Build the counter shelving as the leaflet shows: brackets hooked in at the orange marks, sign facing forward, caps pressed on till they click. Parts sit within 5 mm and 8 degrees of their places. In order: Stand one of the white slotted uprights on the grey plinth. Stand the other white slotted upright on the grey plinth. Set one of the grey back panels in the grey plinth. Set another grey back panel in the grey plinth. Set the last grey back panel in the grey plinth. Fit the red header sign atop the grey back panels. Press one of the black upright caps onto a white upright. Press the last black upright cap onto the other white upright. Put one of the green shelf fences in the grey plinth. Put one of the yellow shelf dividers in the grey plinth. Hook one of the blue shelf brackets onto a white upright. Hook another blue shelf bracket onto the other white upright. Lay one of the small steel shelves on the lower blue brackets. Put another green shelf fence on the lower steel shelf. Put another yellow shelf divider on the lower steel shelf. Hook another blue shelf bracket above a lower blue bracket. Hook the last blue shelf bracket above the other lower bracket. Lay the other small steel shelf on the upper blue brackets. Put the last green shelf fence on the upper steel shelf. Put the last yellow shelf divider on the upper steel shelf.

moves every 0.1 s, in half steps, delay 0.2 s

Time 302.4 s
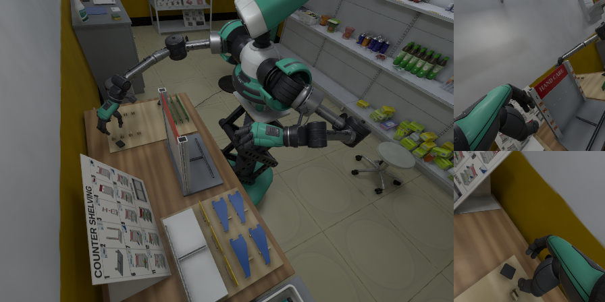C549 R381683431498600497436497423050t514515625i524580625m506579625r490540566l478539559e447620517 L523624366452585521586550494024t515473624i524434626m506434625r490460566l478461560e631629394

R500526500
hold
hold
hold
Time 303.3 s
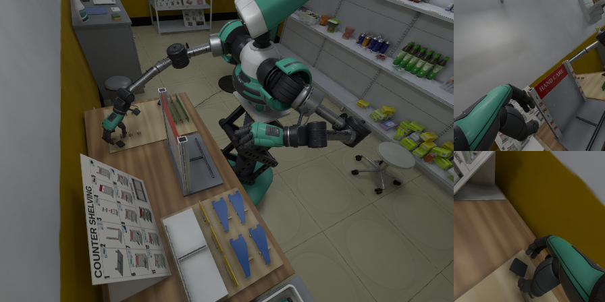C549 R382697430499600496436496423050t514515625i524580625m506579625r490540566l478539559e449627513 L523624366452585521586550494024t515473624i524434626m506434625r490460566l478461560e631629394

R502522499
R500512500
hold
hold
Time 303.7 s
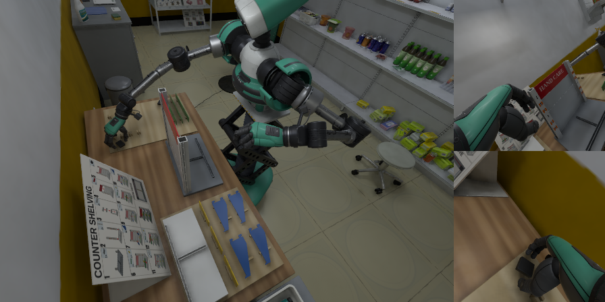C549 R382703429499600495436495423050t514515625i524580625m506579625r490540566l478539559e450630511 L523624366452585521586550494024t515473624i524434626m506434625r490460566l478461560e631629394

hold
Rt501507500i500495500m500495500
hold
Rt500506500i500495500m500495500
Rt500505500i500495500m500495500
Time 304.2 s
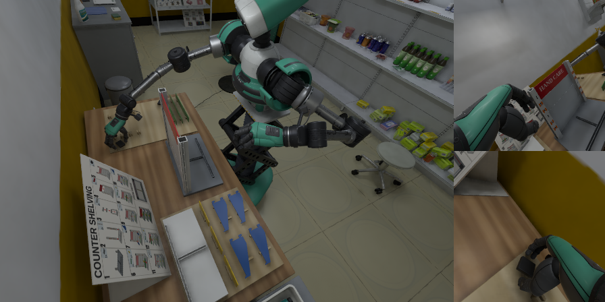C549 R382704429498600495436495423044t515518625i524577625m506577625r490540566l478539559e451630510 L523624366452585521586550494024t515473624i524434626m506434625r490460566l478461560e631629394

Rt500504500m500495500
Rt500504500i500496500m500495500
Rt500504500i500496500m500495500
Rt500505500i500496500m500495500
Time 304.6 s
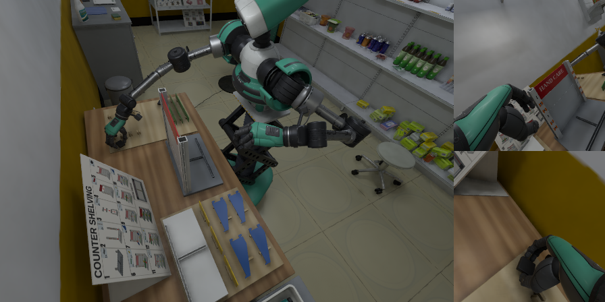C549 R382704429499600495436495423032t515524625i523571625m506570625r490540566l478539559e451630510 L523624366452585521586550494024t515473624i524434626m506434625r490460566l478461560e631629394

Rt500500499i500496500m501500500
Rt500502499i501500500m500499499
Rt501516495i499495498m500493497r500500499l501500499
Rt503530490i498488496m499486495r500500497l501500497
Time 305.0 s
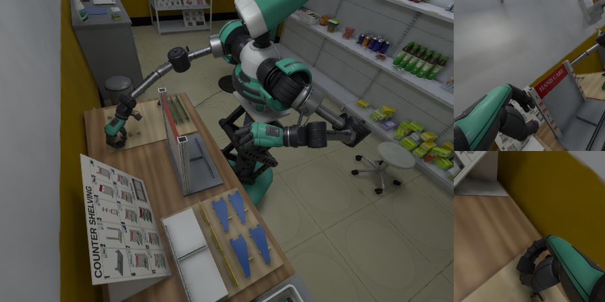C549 R382704429498600495436495423028t515525625i524568625m507568626r490540566l478539559e450630510 L523624366452585521586550494024t515473624i524434626m506434625r490460566l478461560e631629394

R500500500t504537485i498483495m499482493
Rt504535486i498483495r500500497
Rr500500497l500500498
Rl501501498
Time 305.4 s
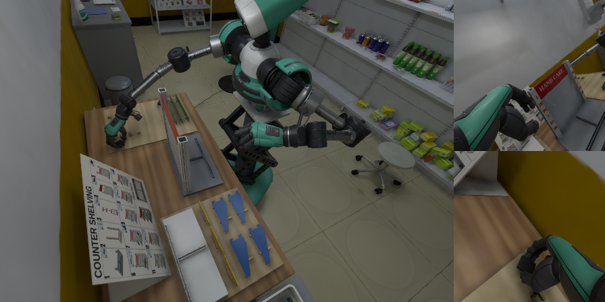C549 R382704429498600495436495423024t516529624i524568625m506567625r490540563l479539557e451630510 L523624366452585521586550494024t515473624i524434626m506434625r490460566l478461560e631629394

Rr500500497l501501498
Rl500501498
Rr500501497l500500498
R500486500
R500466500t503534485l500501498
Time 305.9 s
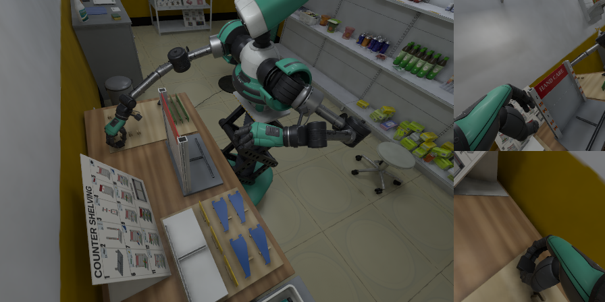C549 R382704429499600495436495423024t516528624i523568625m506567625r490540559l479540553e451630510 L523624366452585521586550494024t515473624i524434626m506434625r490460566l478461560e631629394

R498436501r499501498
R500408500
R500388500e484444535
R500378500m499482492r500502499e484438528
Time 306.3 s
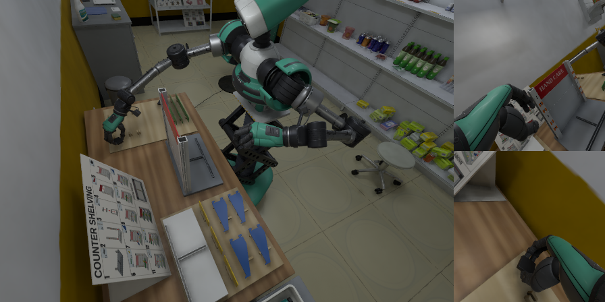C549 R382695429498600495436495423024t516529624i523568625m506567625r490542557l479541551e449627513 L523624366452585521586550494024t515473624i524434626m506434625r490460566l478461560e631629394

R500374500499500498500e488440521
R500372500e492446515
R500372500e494446508
R504374501
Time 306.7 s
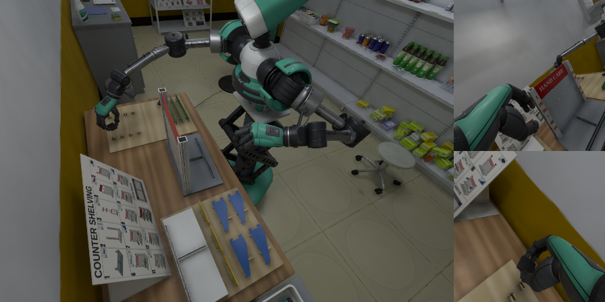C549 R382670429498600495436495423024t516529624i523568625m505567625r490543556l478541551e446615519 L523624366452585521586550494024t515473624i524434626m506434625r490460566l478461560e631629394

R509374501500502500500
R518374503502506499500
R528378503501508497500e506442511
R538380506501508497500
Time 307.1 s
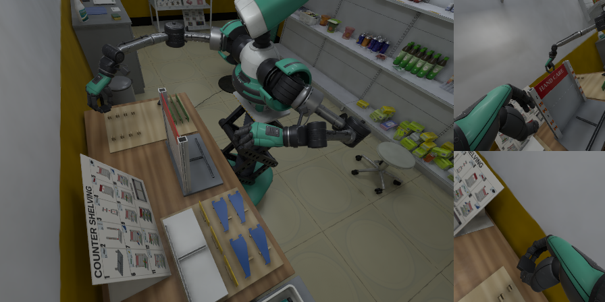C549 R383645429498600495435495424024t516529624i523568625m505567625r490543556l478541551e445605522 L523624366452585521586550494024t515473624i524434626m506434625r490460566l478461560e631629394

R549386509500510500500
R563398511500514500500
R582422513502518499500
R604460516502522499500e511464540
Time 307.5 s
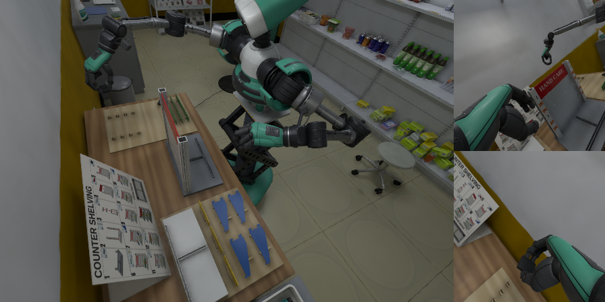C549 R392621431498600495430495429024t516529624i523568625m505567625r490543556l478541551e447594525 L523624366452585521586550494024t515473624i524434626m506434625r490460566l478461560e631629394

R620488519502524499500e512470542
R625498521502526499500e512474536
R625504521504526499500e509478516
R624500518504526499500t502533486i498482494e510472505
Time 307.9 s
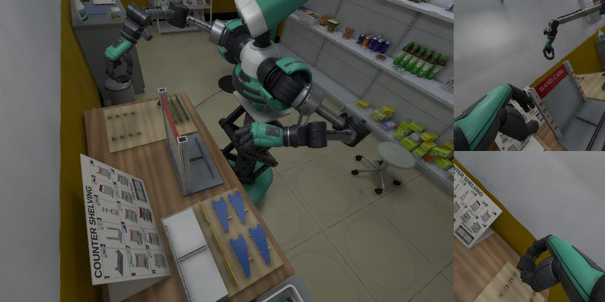C549 R413613434496600496420494440024t516529624i523568625m505567625r490543556l478541551e449586533 L523624366452585521586550494024t515473624i524434626m506434625r490460566l478461560e631628394

R615506516503524497500
R598518516503522497500
R567530511501514497500
R533540504502506499500
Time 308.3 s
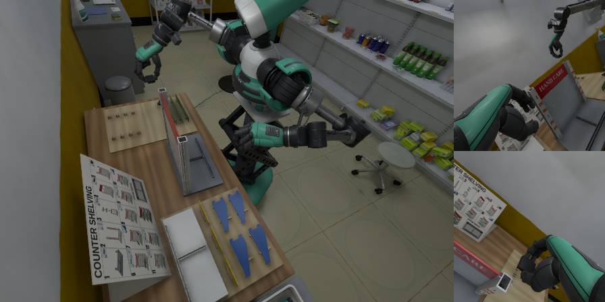C549 R437614439496600497411495455024t515529624i523568625m505567625r490543556l478541551e451582536 L523624366452585521586550494024t515473624i524434626m506434625r490460566l478461560e631629394

R509536501
R500520500501500497500
hold
R502500499
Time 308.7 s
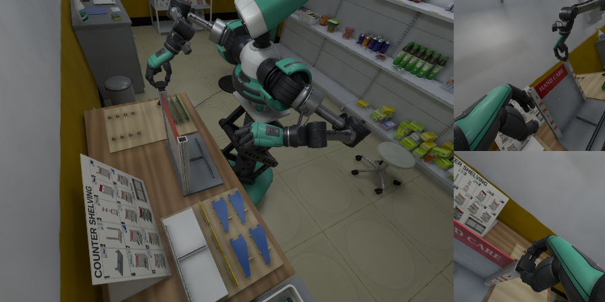C549 R443621440496600498409496460024t515529624i523568625m505567625r490543556l478541551e450582534 L523624366452585521586550494024t515473624i524434626m506434625r490460566l478461560e631629394

hold
R503498497
R506494492
R506492492
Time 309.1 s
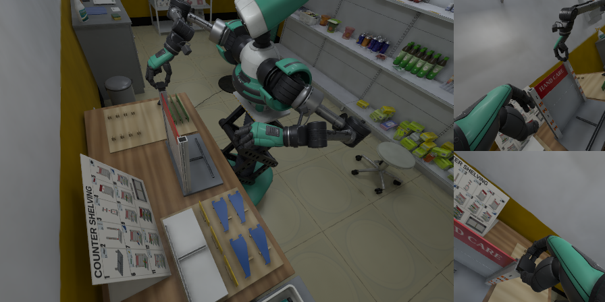C549 R444621439497600498409496460024t515529624i523568625m505567625r490543556l478541551e450583534 L523624366452585521586550494024t515473624i524434626m506434625r490460566l478461560e631629394

R504496494
hold
hold
hold
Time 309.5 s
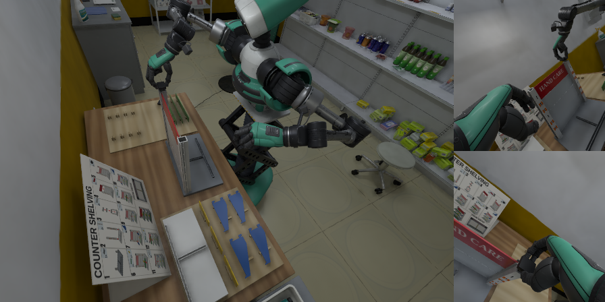C549 R445620438497600498409497460024t515529624i523568625m505567625r490543556l478541551e450582533 L523624366452585521586550494024t515473624i524434626m506434625r490460566l478461560e631629394

R498506501
R498512501
R498516501
R498516501
R501510502e501500502
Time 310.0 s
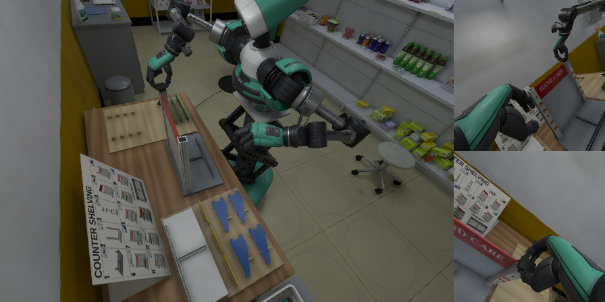C549 R444622438497600498409496460024t515529624i523568625m505567625r490543556l478541551e450583533 L523624366452585521586550494024t515473624i524434626m506434625r490460566l478461560e631629394

Re503494501
R500500500
hold
hold
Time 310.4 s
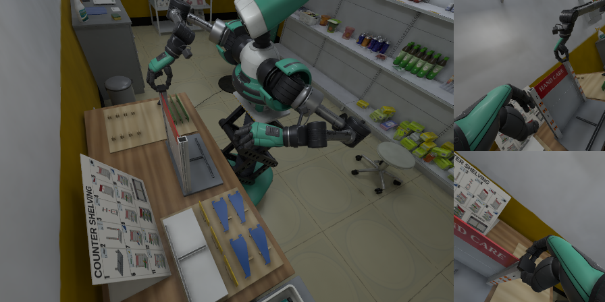C549 R444624438497600498409496460024t515529624i523568625m505567625r490543556l478541551e450583533 L523624366452585521586550494024t515473624i524434626m506434625r490460566l478461560e631629394

hold
R500510500
R500520500
R501524502
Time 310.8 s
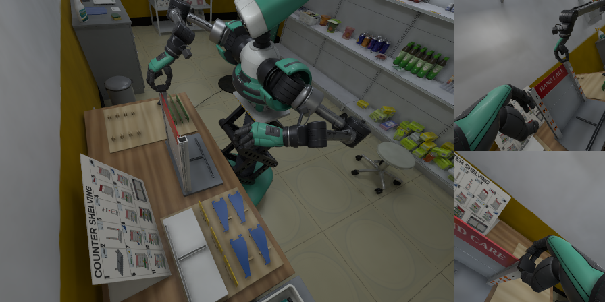C549 R444624438497600498409496460024t515529624i523568625m505567625r490543556l478541551e450583533 L523624366452585521586550494024t515473624i524434626m506434625r490460566l478461560e631629394

R499528503502500499500
R498528501t505535485i499484495m500483493
R498524501
R498516501
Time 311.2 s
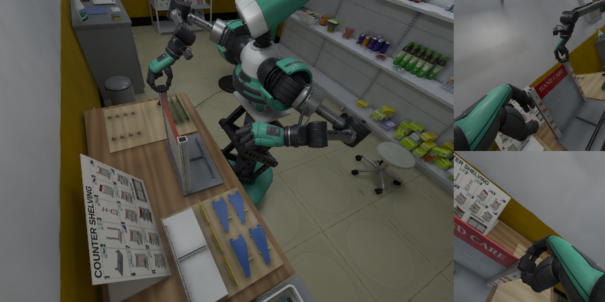C549 R444624438496600497409495460024t514528624i523567624m505567624r490543556l478541551e450583533 L524624367452585521586550494024t515473624i524434626m506434625r490460566l478461560e631629394

R498508501
R498498501
R500490500
R500490500
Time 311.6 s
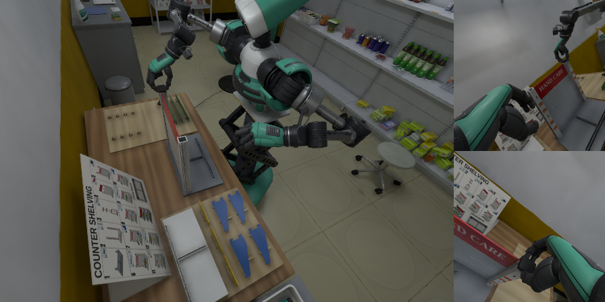C549 R444624438496600498409496460024t515528624i523567625m505567625r490543556l478541551e450583533 L524624366452585521586550494024t515473624i524434626m506434625r490460566l478461560e631629394

hold
hold
hold
hold
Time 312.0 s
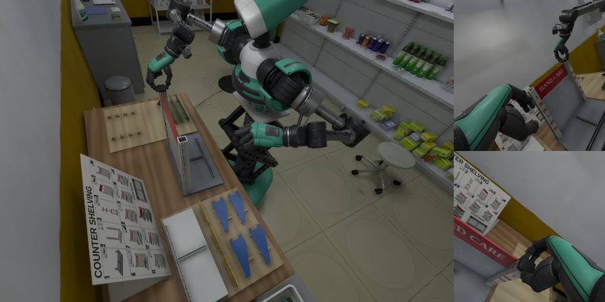C549 R444623438497600498409496460024t515528624i523567625m505567625r490543556l478541551e450583533 L523624366452585521586550494024t515473624i524434626m506434625r490460566l478461560e631629394

R500500500t502522492i499490497m500489496
R500502500t500504499i500498499m500498499
Rt500499500i500501500m500501500
R500500500t500499500i500501500m500501500
Rt500499500i500502500m500502500
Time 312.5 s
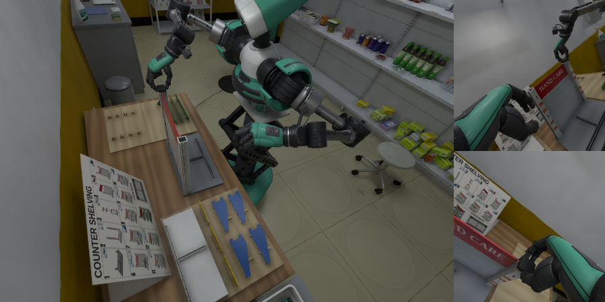C549 R444624438497600498409496460025t515527624i524568625m506567625r490543556l478541551e450583533 L523624366452585521586550494024t515473624i524434626m506434625r490460566l478461560e631629394

Rt500499500i500503500m500502500
Rt500492500i500508501m500507500r500498502l500499502
Rt500491500i500508501m500507500r500499504l500499503
Rt500493500i500505500r500498507l501497504
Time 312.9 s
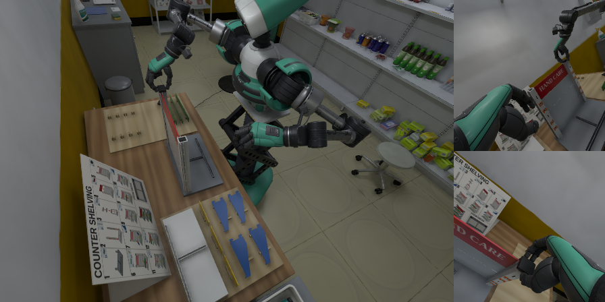C549 R444624438497600498409496460031t515524624i524571625m506570625r490543556l478541551e450583533 L523624366452585521586550494024t515473624i524434626m506434625r490460566l478461560e631629394

Ri500501500l501499505
R503496501m501502500r500500504
R501476502t500498500i500501500m501502500r500500502l500500503
R497454509500498500500r500500502
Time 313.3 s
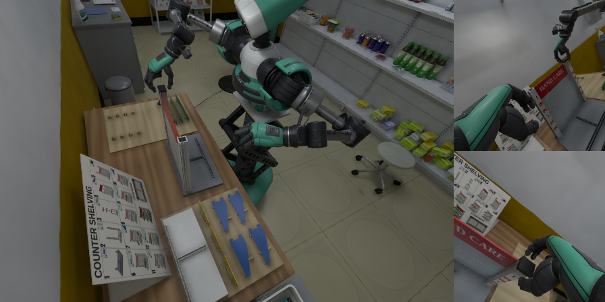C549 R444624438497600498409496460045t515516624i524577625m506577625r490541563l479539556e450583533 L523624366452585521586550494024t515473624i524434626m506434625r490460566l478461560e631629394

R484454541500484500500m500501500l500500502e512496555
R470466580499470498500i500501500r500499501e521516607
R461484610499460498500r500499501
R456492620499456498500
